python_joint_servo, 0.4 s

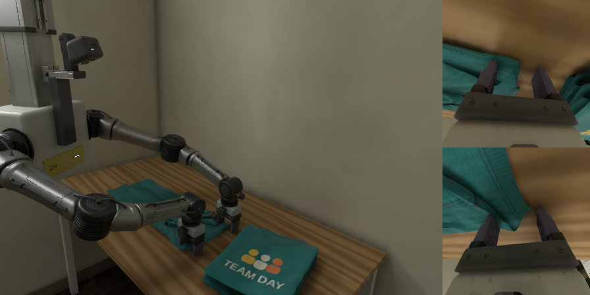R joints 69 9 -88 65 75 -81 -1, 579 -1 19, -5 3 -100, 85 -53 -6, 71. L joints 76 13 -99 40 90 -76 -94, 679 178 19, -6 3 -100, 85 -53 -6, 66. Torso joints 279. Base. Camera 890 -899 690, -21 93 -29, 97 23 3
right.servo_j([1.209, 0.151, -1.533, 1.136, 1.311, -1.405, -0.019])
right.gripper.move(0.071)
left.servo_j([1.325, 0.226, -1.720, 0.690, 1.570, -1.320, -1.643])
left.gripper.move(0.066)
torso.move(0.279)
base.move(0.000, 0.000, 0.000)

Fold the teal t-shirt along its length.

right.servo_j([1.200, 0.145, -1.534, 1.119, 1.308, -1.398, -0.028])
left.servo_j([1.315, 0.213, -1.721, 0.667, 1.565, -1.318, -1.651])
